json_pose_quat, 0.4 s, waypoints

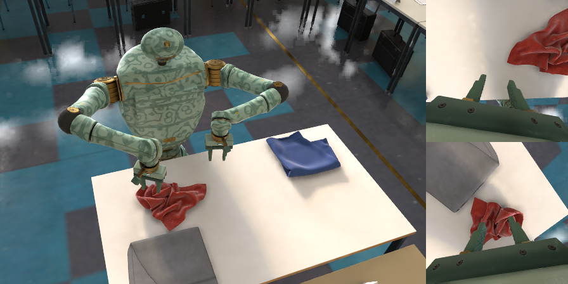R 512 -158 996, -2 -3 -100, -53 -85 3, 49. L 408 146 965, -2 -3 -100, -24 -97 3, 47. Base. Camera 1441 -277 2150, -67 26 -70, 32 95 4
{"right": {"position": [0.512, -0.158, 0.996], "rotation": [0.016, 0.961, -0.277, -0.005], "gripper": 0.049}, "left": {"position": [0.408, 0.146, 0.965], "rotation": [0.015, 0.993, -0.119, -0.008], "gripper": 0.047}, "base": [0.000, 0.000, 0.000]}

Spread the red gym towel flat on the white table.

{"right": {"position": [0.536, -0.134, 0.976], "rotation": [0.016, 0.920, -0.391, -0.010]}, "left": {"position": [0.416, 0.127, 0.943], "rotation": [0.021, 0.991, -0.130, -0.008]}, "base": [0.000, -0.001, -0.001]}
